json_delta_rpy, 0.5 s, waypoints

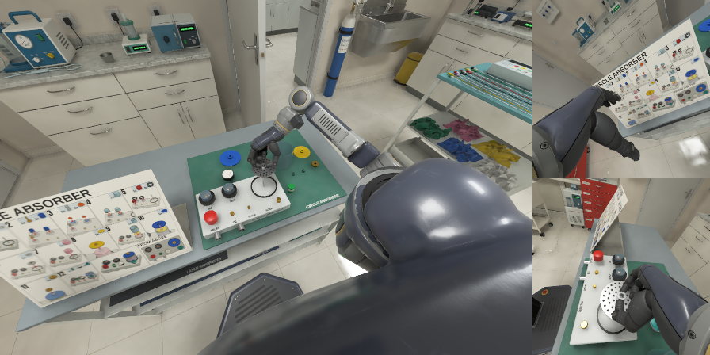R 425 -219 164, -37 21 -91, 50 87 0, 5, tips 18 32 106, 18 61 108, 6 44 66, -10 41 59, -21 40 54. L 319 370 309, 0 0 -100, -100 0 0, 96, tips 15 12 123, 21 -106 124, 4 -106 125, -13 -107 122, -28 -104 102. Base. Head -30 54. Camera 96 -37 629, 51 -30 -81, -50 -86 0

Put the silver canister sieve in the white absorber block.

{"right": {"position": {"x": 0.2, "y": 0.0, "z": -57.3}, "grip": 0.01, "thumb": {"thumb_x": 0.4, "thumb_y": 2.0, "thumb_z": -1.9}, "index": {"index_x": 1.0, "index_y": -3.7, "index_z": -1.5}, "middle": {"middle_x": 0.0, "middle_y": 0.1, "middle_z": 0.0}, "ring": {"ring_x": -0.3, "ring_y": 0.3, "ring_z": -0.3}, "little": {"little_x": 0.5, "little_y": -0.1, "little_z": -0.1}}, "left": {"position": {"x": 0.2, "y": 0.0, "z": -0.1}}}
